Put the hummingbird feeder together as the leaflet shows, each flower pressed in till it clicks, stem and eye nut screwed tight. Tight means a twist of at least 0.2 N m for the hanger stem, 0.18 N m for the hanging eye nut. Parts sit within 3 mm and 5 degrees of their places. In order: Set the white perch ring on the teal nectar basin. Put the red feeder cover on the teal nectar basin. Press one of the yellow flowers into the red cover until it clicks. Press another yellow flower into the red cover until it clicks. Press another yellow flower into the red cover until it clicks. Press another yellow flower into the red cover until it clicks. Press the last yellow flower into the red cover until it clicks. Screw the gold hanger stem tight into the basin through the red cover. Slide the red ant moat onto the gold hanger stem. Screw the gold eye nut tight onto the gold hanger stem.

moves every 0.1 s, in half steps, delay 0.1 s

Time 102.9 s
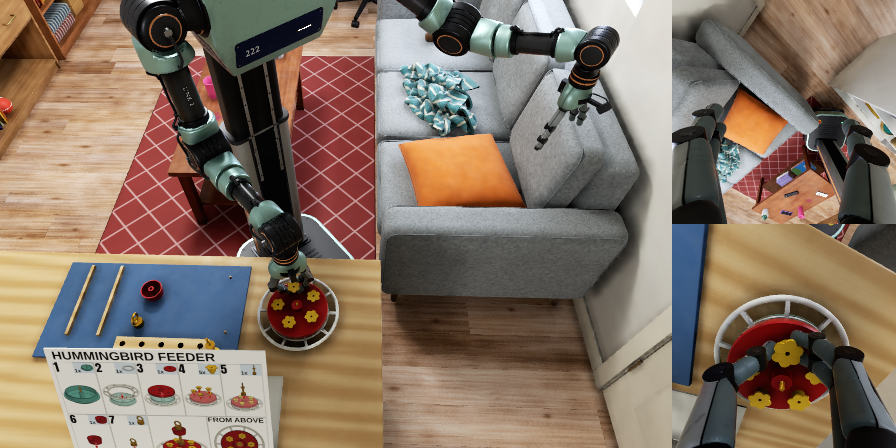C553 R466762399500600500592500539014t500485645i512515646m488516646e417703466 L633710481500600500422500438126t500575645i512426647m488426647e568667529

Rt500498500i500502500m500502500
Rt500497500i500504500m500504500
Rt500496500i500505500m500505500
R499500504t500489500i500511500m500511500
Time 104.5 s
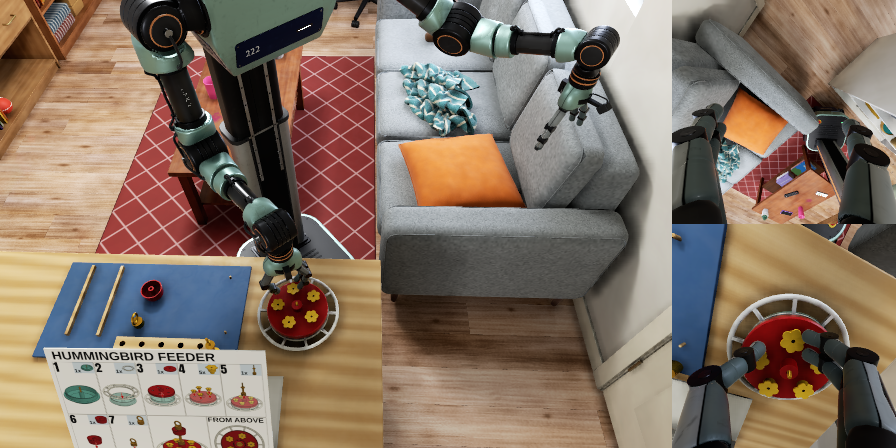C553 R463758398500600500592500540040t500471645i512528647m488528646e414703465 L633710481500600500422500438126t500575645i512426647m488426647e568667529

R485510497
R494514501
R499516504
R501518506
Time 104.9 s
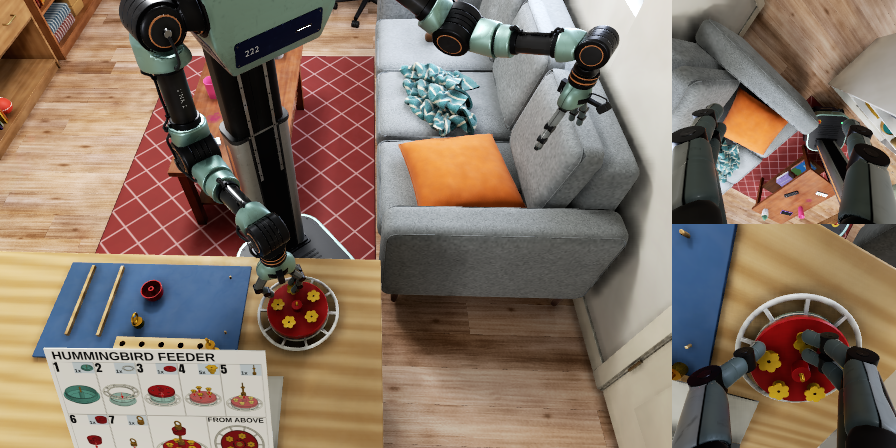C553 R460759397501600500592499540039t500471645i512527646m488527646e411703463 L633710481500600500422500438126t500575645i512426647m488426647e568667529

R499522504499502502500
R498526503i500503501
Ri500504502m500503502
R496524502i500505503m500504503
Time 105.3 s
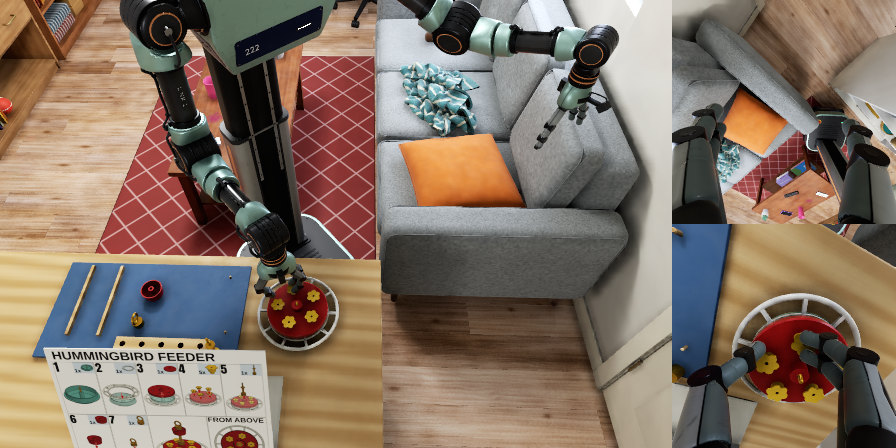C553 R461760397502600500592498540037t500471645i512525644m488525645e410703463 L633710481500600500422500438126t500575645i512426647m488426647e568667528

Rm500505503
R496524502499500504500i500506503
R496520502i500507504m500506504
R496506502m500507504
R496490499i500508504m500507504
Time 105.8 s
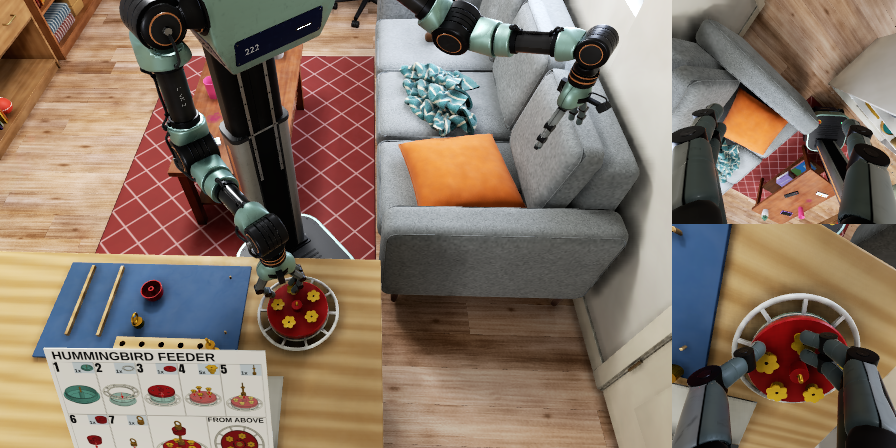C553 R460760397503600500592498540037t500471645i512525645m488526645e410703462 L633710481500600500422500438126t500575645i512426647m488426647e568666528

R492480477m500506502
R483470451i500502500m500502500
R477470439i500497498m500497498
R478480442i500496498
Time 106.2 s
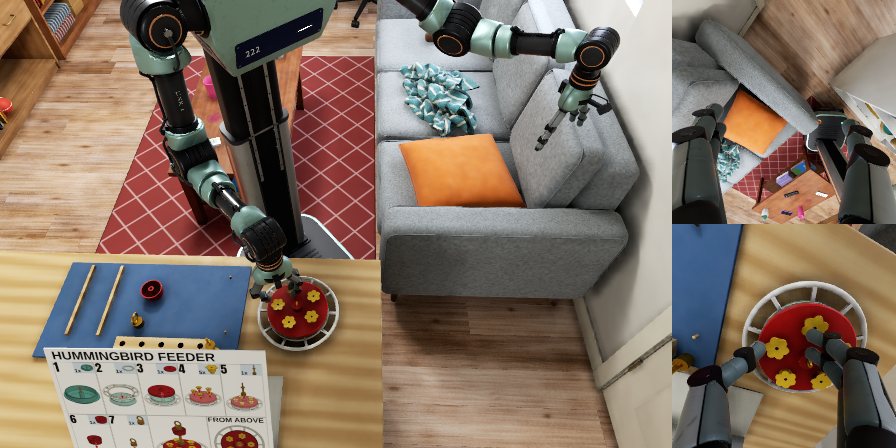C553 R458756390501600500592499540044t500471645i512533649m488532649e408702457 L634710480500600500422500438126t500575645i512426647m488426647e568667528

R483490451
R489496465i500498499m500499499
R494500484
R498500499
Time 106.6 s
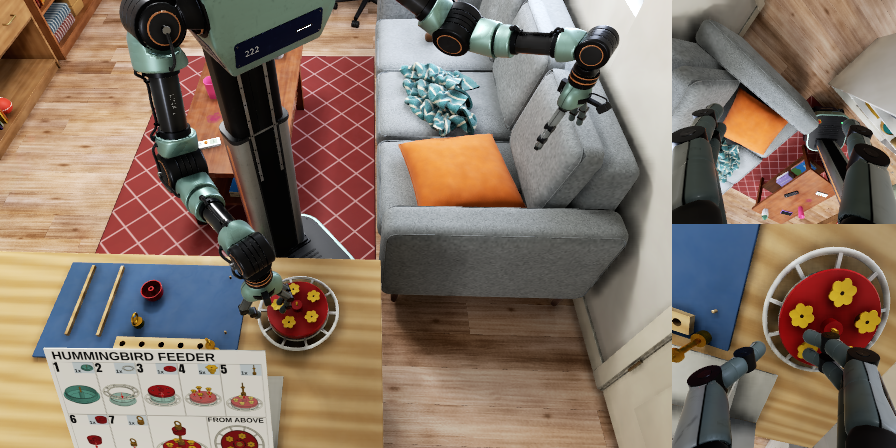C553 R454753379500600500592500540041t500471645i512529647m488528647e406699446 L633710481500600500422500438126t500575645i512426647m488426647e568667529

hold
hold
hold
hold
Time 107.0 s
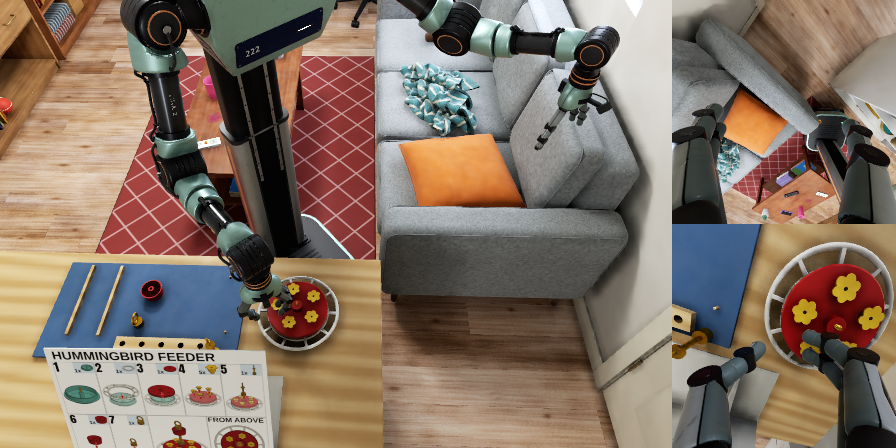C553 R454753379500600500592500540040t500471645i512528646m488528646e406699446 L633710481500600500422500438126t500575645i512426647m488426647e568667529

B498498501
B492490506
B483480512
B474470517
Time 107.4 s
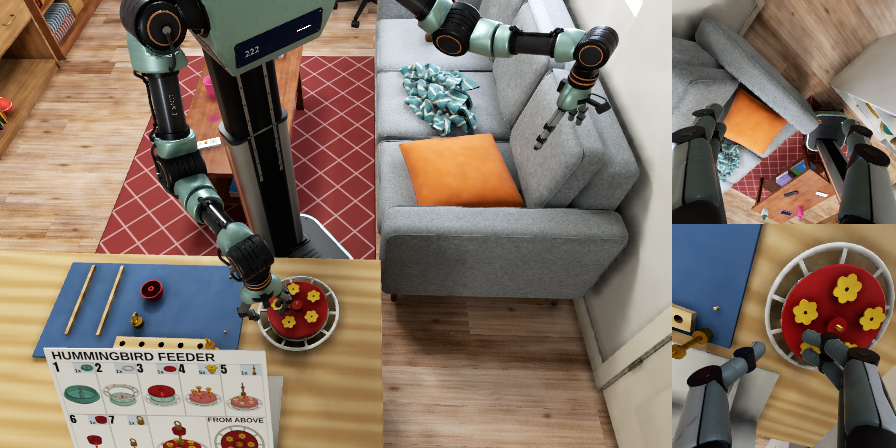C553 R454753379500600500592500540040t500471645i512528646m488528646e404699446 L633710482500600500422500437126t500575645i512426647m488426647e566667530

B467462521
B464456525
B461453527
B460452527
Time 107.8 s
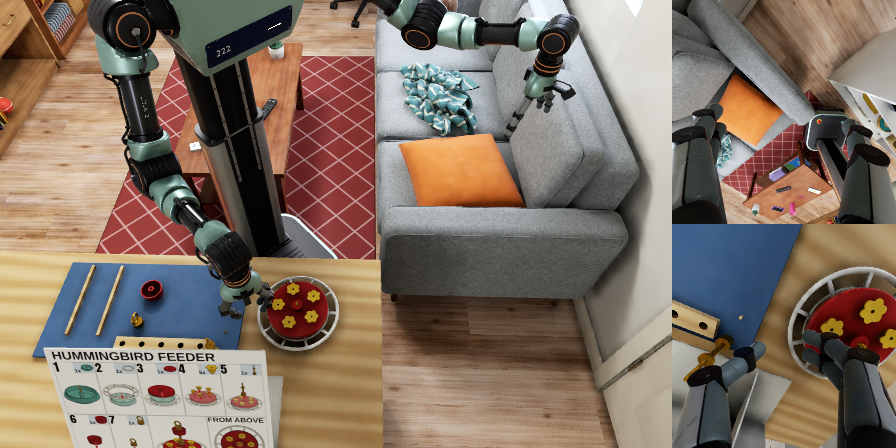C553 R441753380500600500589500546040t500471645i512528646m488528646e388699444 L613709494500600500426500433126t500575645i512426647m488426647e545667538

B464456525
B468460523
B474468519
B480476514
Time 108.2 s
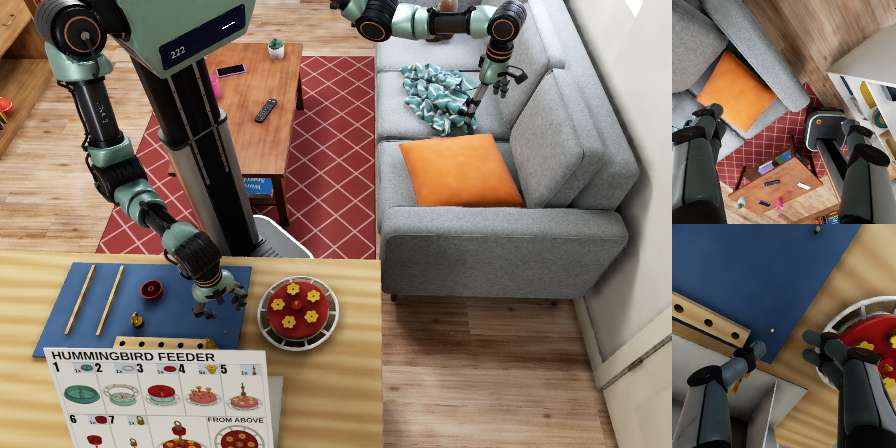C553 R427753380501600500585499553040t500471645i512528646m488528646e370699440 L589709507500600500432500427126t500575645i512426647m488426647e519666545

B488486508
hold
hold
hold
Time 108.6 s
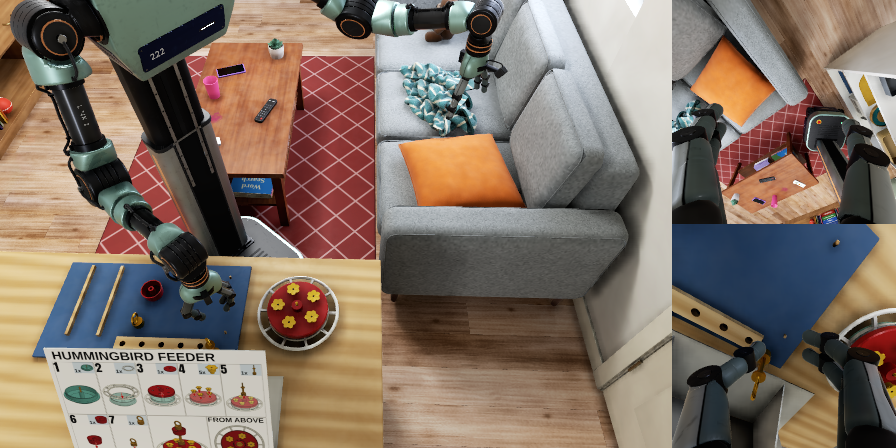C553 R422753380501600500584499555040t500471645i512528646m488528646e364699438 L580709511500600500434500425126t500575645i512426647m488426647e509666547

hold
hold
hold
hold
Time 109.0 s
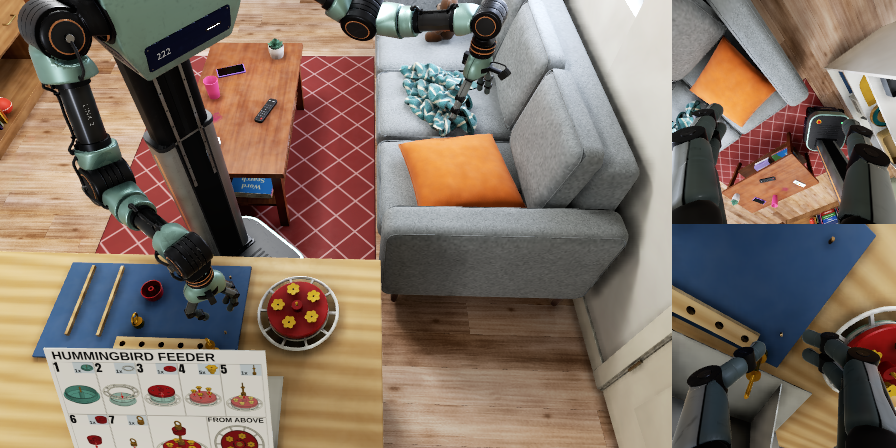C553 R423753380500600500584500555040t500471645i512528646m488528646e363699438 L582710511500600500434500425126t500575645i512426647m488426647e509667547

hold
hold
hold
R498486496500492500500 L496502505
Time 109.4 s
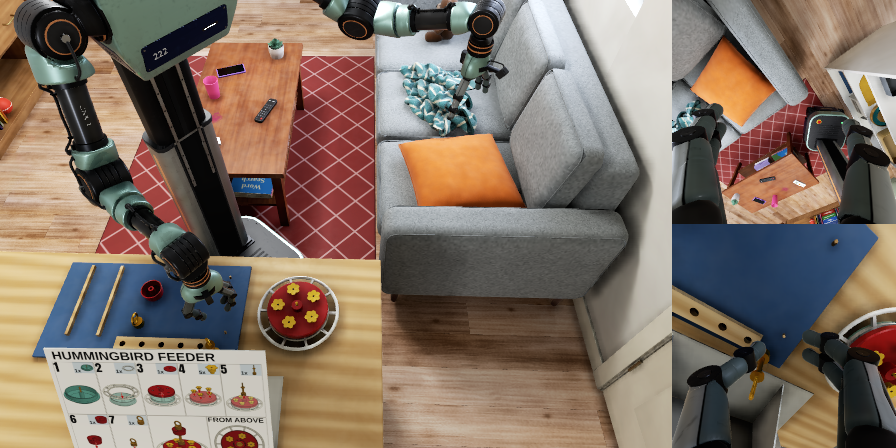C553 R422753380500600500584500555040t500471645i512528646m488528646e363699438 L581710511500600500434500425126t500575645i512426647m488426647e509667547

R494472484500484500500
R492466463500476500500
R491468447500470500500
R493474438500468500500
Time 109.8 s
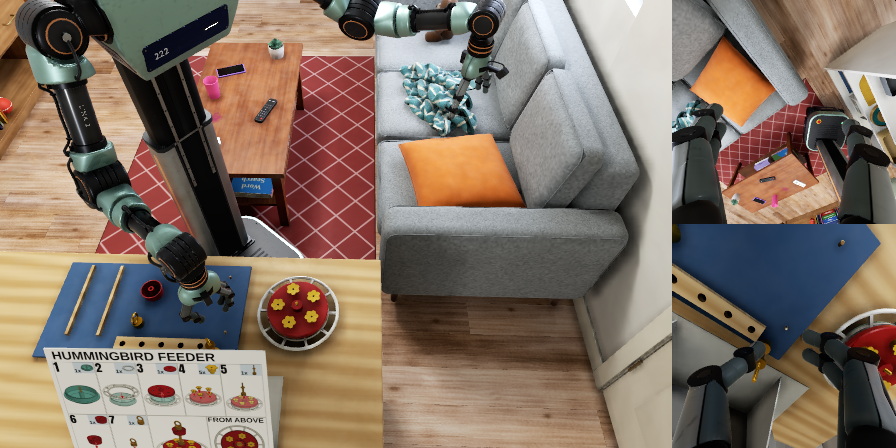C553 R422748376500600500577500563040t500471645i512528646m488528646e363697434 L581710511500600500434500425126t500575645i512426647m488426647e509667548

R494482439499468502500
R495490452497476500500
R495496469498484499500
R496498485
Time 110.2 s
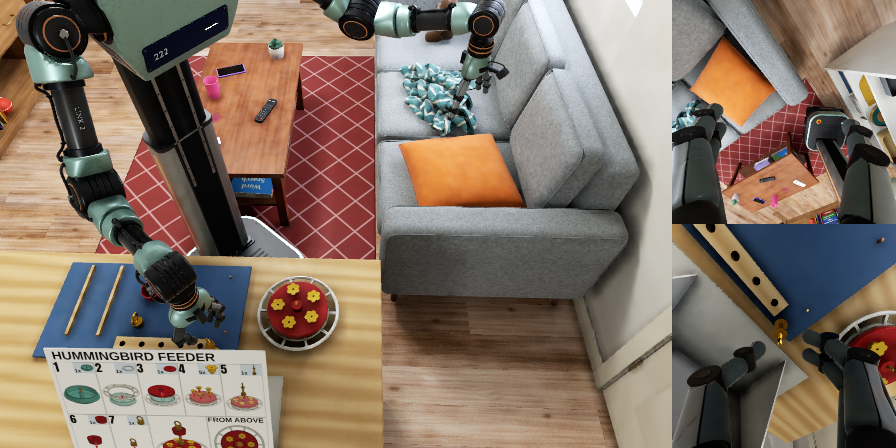C553 R421744362500600500562500579040t500471645i512528646m488528646e365692424 L581710511500600500434500425126t500575645i512426647m488426647e509667548

hold
hold
hold
R499522504
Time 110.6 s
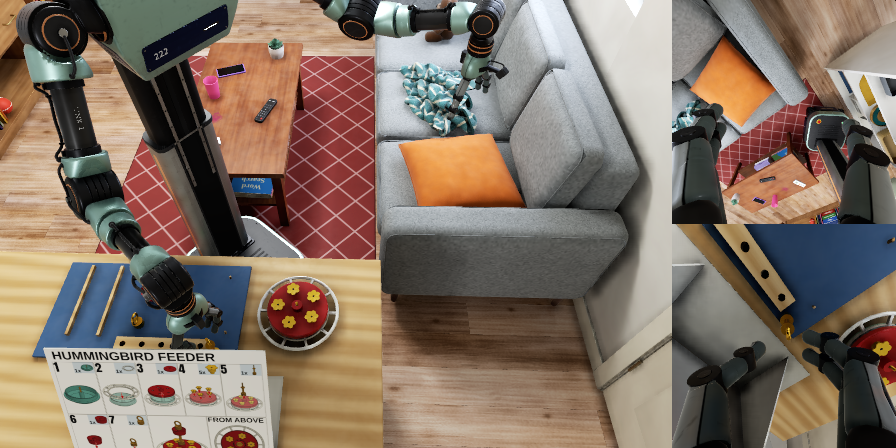C553 R421744360500600500559500581040t500471645i512528646m488528646e366691422 L581710511500600500434500425126t500575645i512426647m488426647e509667548

R500544507
R500566510
R500580507
R498584506499498502500
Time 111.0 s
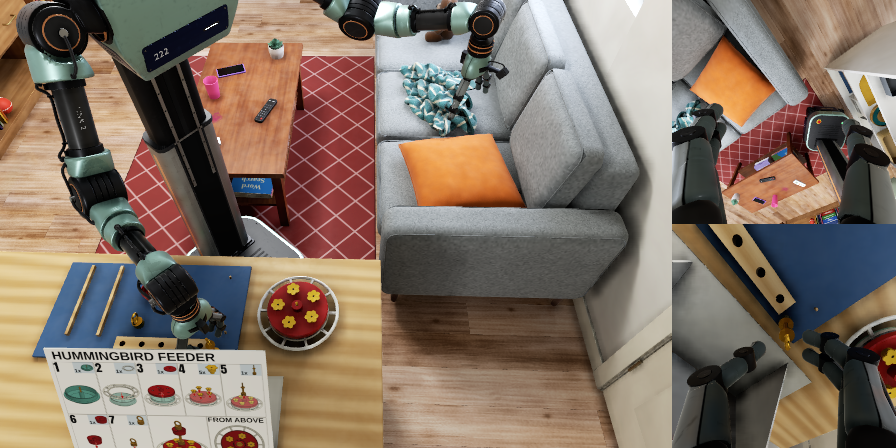C553 R421753360500600500559500581040t500471645i512528646m488528646e367692424 L581710511500600500434500425126t500575645i512426647m488426647e509667548

R498578506
R498562506
R498542506
R498520506
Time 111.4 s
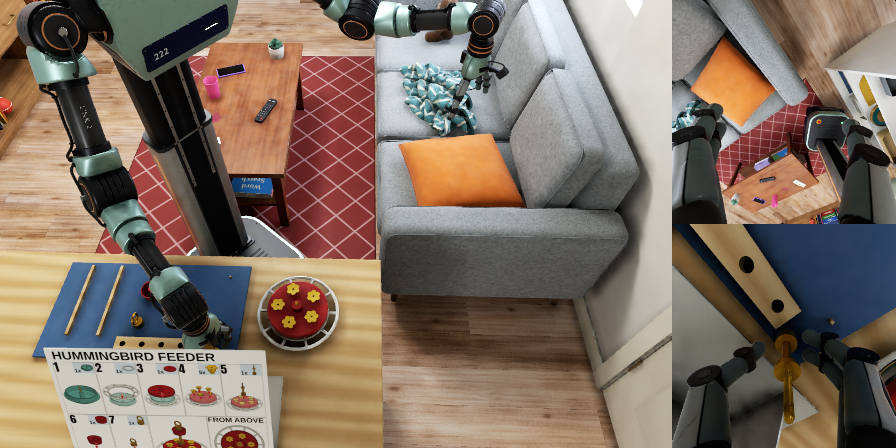C553 R421769361499600500558500581040t500471645i512528646m488528646e372693425 L581710511500600500434500425126t500575645i512426647m488426647e509667548

hold
hold
hold
Rt500503500i500496500m500496500
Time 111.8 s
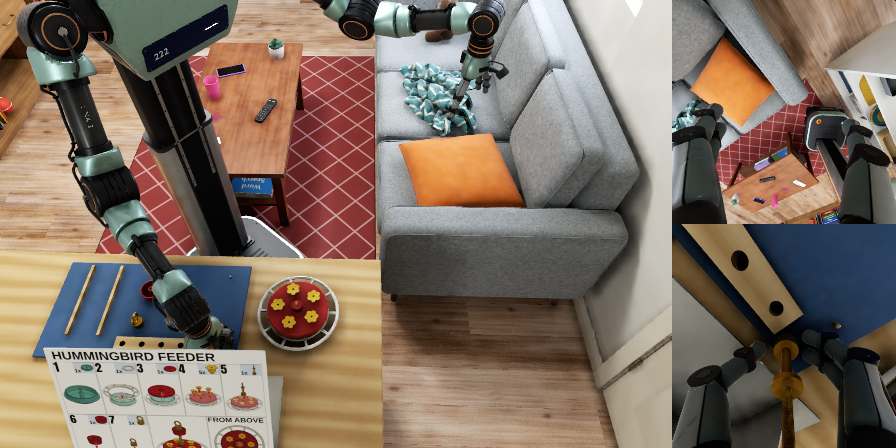C553 R421772361500600500558500581040t500471645i512528646m488528646e373693425 L581710511500600500434500425126t500575645i512426647m488426647e509667548

R498498503500498500500t500511500i500489500m500488500
Rt500506499i500496499m500496499
Rt500501500i500498500m500498500
Rt500504500i500496500m500496500
R498498506500502500500t500503501i500497501m500496501
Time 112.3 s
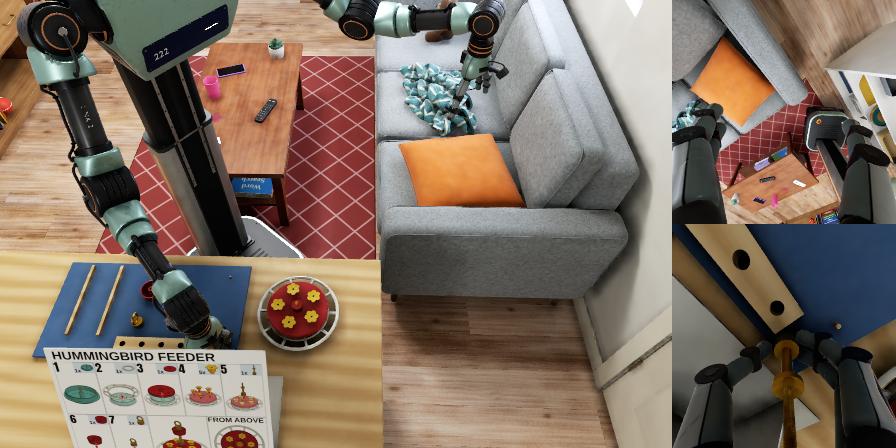C553 R421772361500600500557500582027t500478645i512522646m488522646e373692425 L581710511500600500434500425126t500575645i512426647m488426647e509667548

Ri500496500m500496500
Rt500503499i500497499m500497499
Rt500511496i500492497m500492497
R498496506t500509496i500494497m500493497
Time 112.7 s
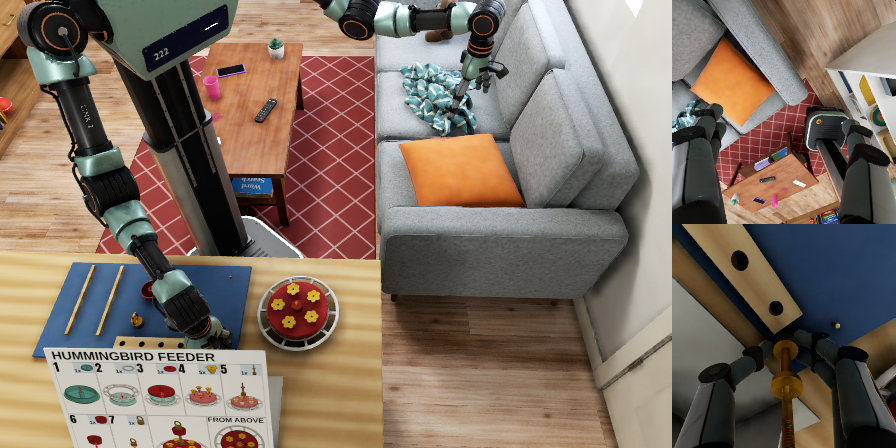C553 R421772361500600500558500581021t500481645i512518646m488519647e373692425 L581710511500600500434500425126t500575645i512426647m488426647e509667548

R507482510498492499500t500509497i500494498
R520468517498478499500t500510496i500493498m500491497
R543460529500460500500t500513495i500490497m500489497
R565458540500444500500t500514494m500489496
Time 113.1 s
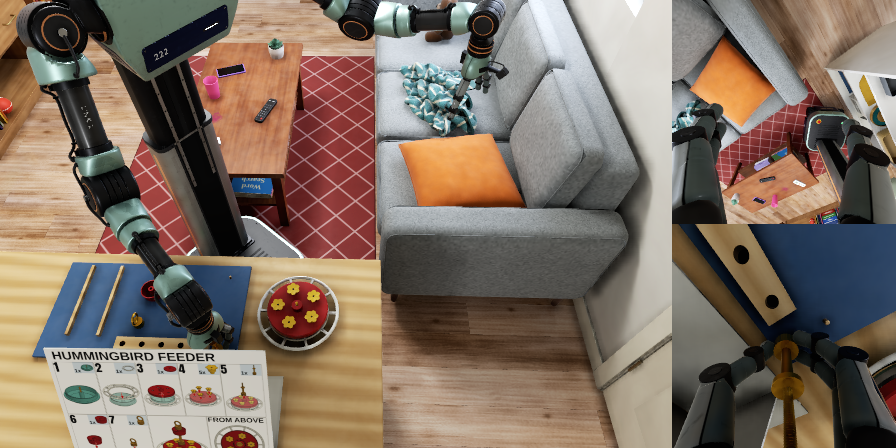C553 R424768363500600500548500588019t500482645i512517646m488518646e372693426 L581710511500600500434500425126t500575645i512426647m488426647e509667548

R576458545499438502500t500516493i500488496m500487495
R583460550499434502500t500517492i500487495m500486494
R582464547500434500500t500518491i500486494m500485494
R581466548500434500500i500486495
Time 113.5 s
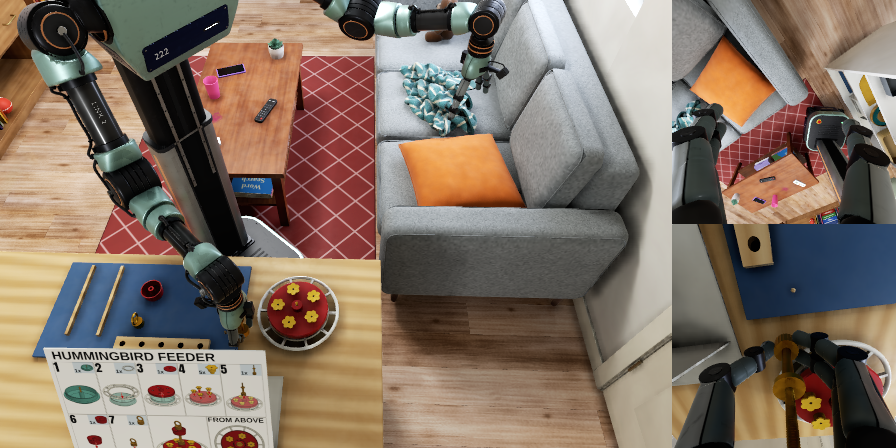C553 R441759372500600500504500600017t500483644i512517646m488518646e383694431 L581710511500600500434500425126t500575645i512426647m488426647e509667548

R583466550500434500500
R581470551500434500500t500519491i500485494m500484493
R578474549500438500500t500520491i500484494m500483493
R572480547500442500500
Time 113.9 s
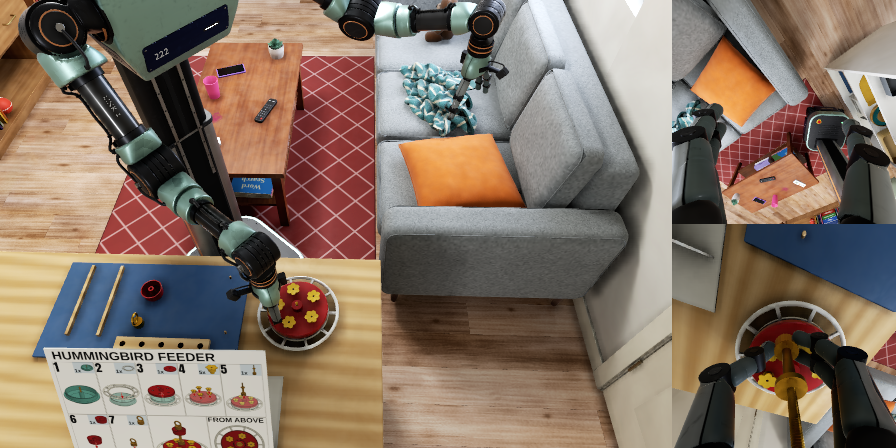C553 R459753381500600500456500590017t500483644i512517646m488518646e396691437 L581710511500600500433500425126t500575645i512426647m488426647e509667548

R553494536500460500500
R528508523500480500500
R509510511
R501502506500498497500
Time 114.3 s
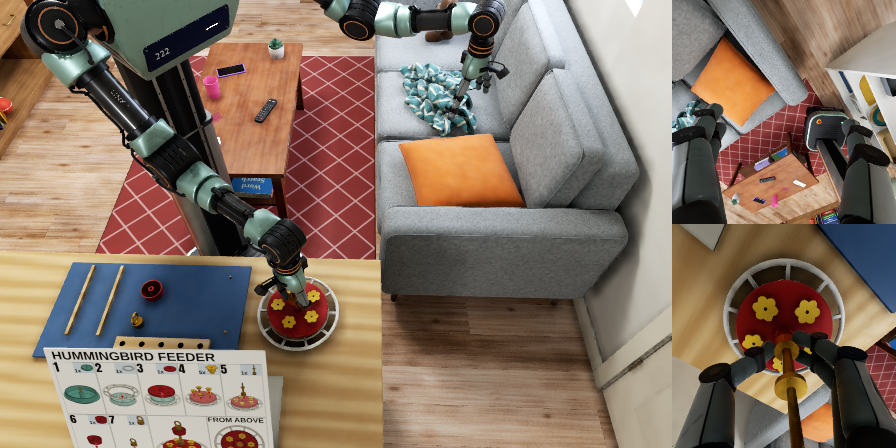C553 R469753387499600500435499576017t500483644i512517646m488518646e405686439 L582710511500600500433500425126t500575645i512426647m488426647e509667548

hold
hold
R500504507500500503500
R501510508504500505500
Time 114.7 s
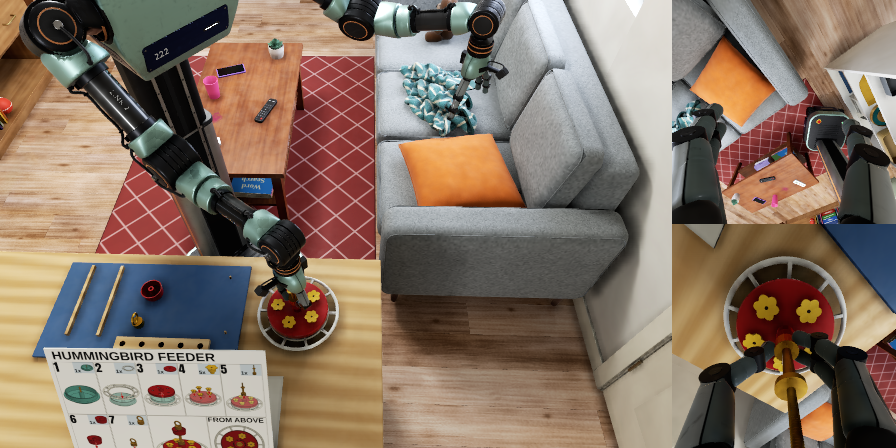C553 R469753387500600500435500576017t500483644i512517646m488518646e405687439 L581710511500600500433500425126t500575645i512426647m488426647e509667548

R500510507504500505500
R498508506502500504500
R497504508
hold
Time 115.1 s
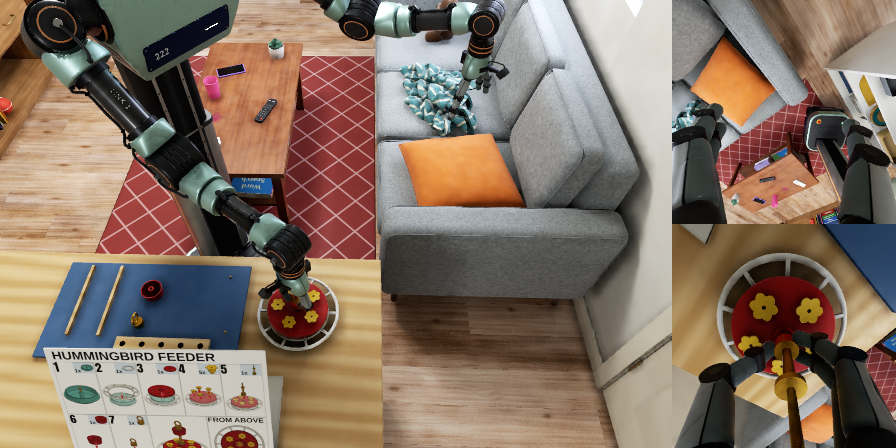C553 R470755387497600503435496576017t500483644i512517646m488518646e408684437 L581710511500600500434500425126t500575645i512426647m488426647e509667548

hold
hold
hold
R496504505
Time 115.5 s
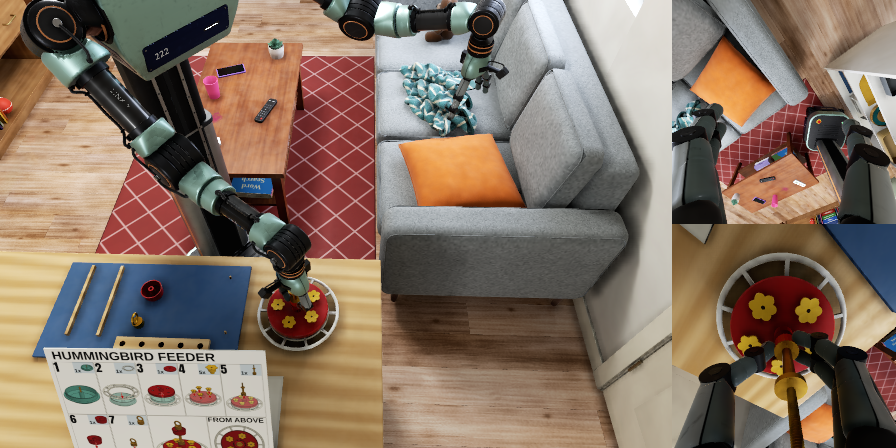C553 R470755388497600503435496576017t500483644i512517646m488518646e408684437 L581710511500600500434500425126t500575645i512426647m488426647e509667548

R496508505
R496508505
R495508506
R495506506
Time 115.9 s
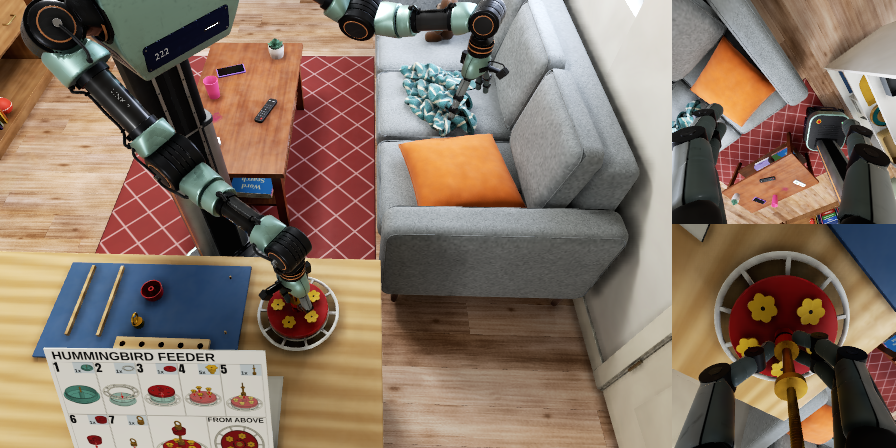C553 R470757387497600503435496576017t500483644i512517646m488518646e408683437 L581710511500600500434500425126t500575645i512426647m488426647e509667548

R495502506
hold
hold
R495502506499542502500
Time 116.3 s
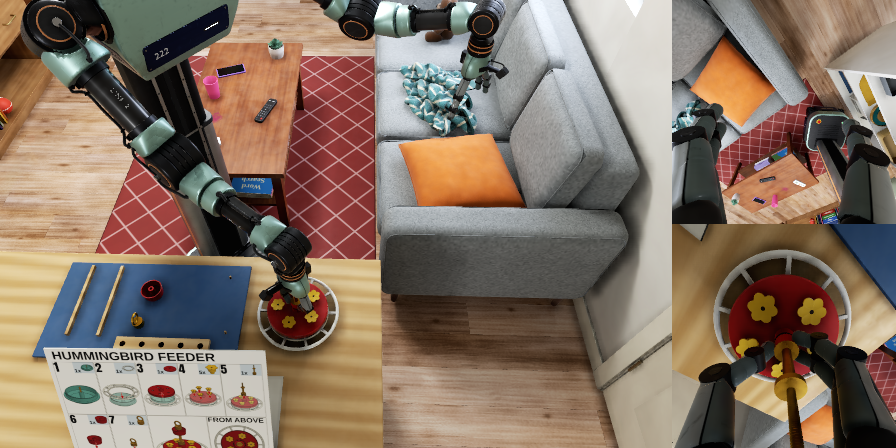C553 R470758387497600503435496576017t500483644i512517646m488518646e408683437 L581710512500600500434500425126t500575645i512426647m488426647e509667548

R495502506498586503500
R493502507498602503500
R493502507498604503500
R494502508498604503500
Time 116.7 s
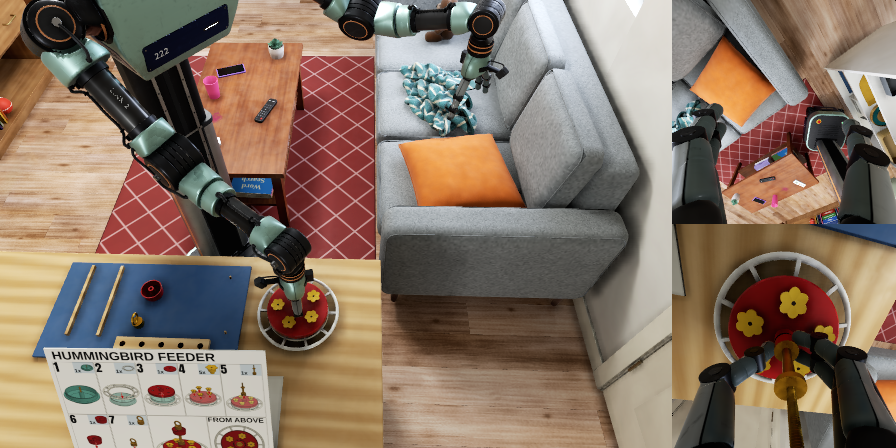C553 R470758387497600503488497599017t500483644i512517646m488518646e408683436 L581710511500600500434500425126t500575645i512426647m488426647e509667548

R494502508495606504500
R494502508495608504500
R494502508496606502500
R494502508498606503500
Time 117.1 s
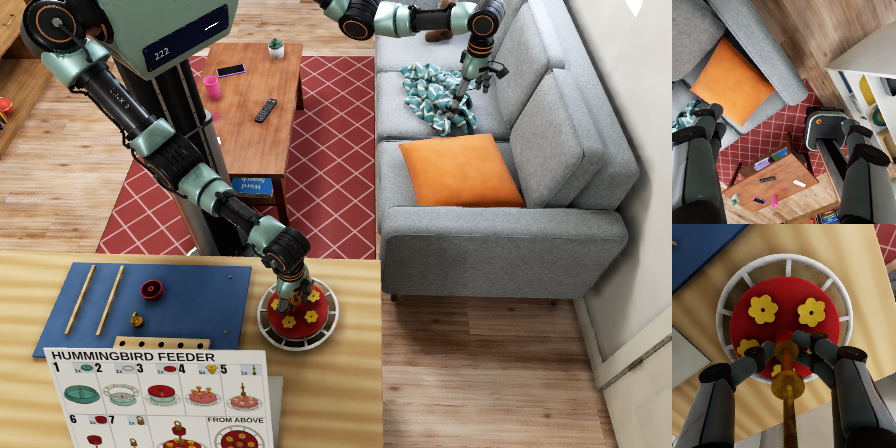C553 R469758388497600503562500578017t500483644i512517646m488517645e408684437 L581710511500600500434500425126t500575645i512426647m488426647e509667548

R496502509498604503500
R497502508496604505500
R497502508496604505500
R497502508495606504500
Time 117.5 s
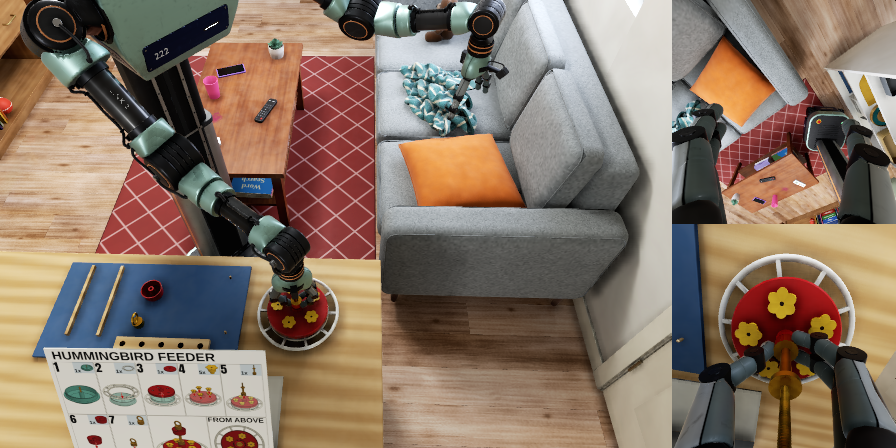C553 R469758388497600503599503513017t500483644i512516645m488517645e407684437 L581710511500600500434500425126t500575645i512426647m488426647e509667548

R497502508495606504500t500521490i500485494m500485494
R497502508498604503500
R497502508498604503500
R497502508498606503500
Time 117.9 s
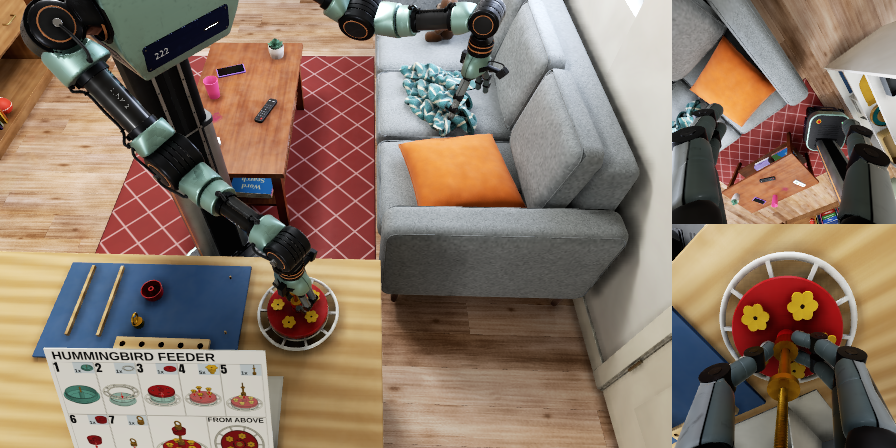C553 R469758388497600503579504439017t500483644i512516645m488517645e407684437 L581710511500600500434500425126t500575645i512426647m488426647e509667548

R497502508496606505500
R497502508496606505500
R498502506496606505500
R498502506498604503500
